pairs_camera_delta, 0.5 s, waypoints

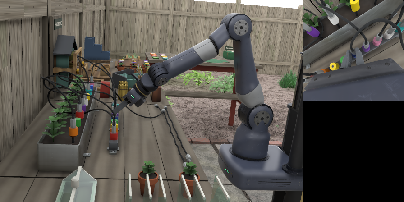R -136 36 1321, -74 61 30, 20 -23 95, 15. Base. Camera 472, 7 -96 -26

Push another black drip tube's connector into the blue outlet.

position x=-2 y=+28 z=+8 rotation rx=-0.6 ry=+1.1 rz=-3.2 grip=-15 | base forward=+0 left=+0 turn_left=+0.0
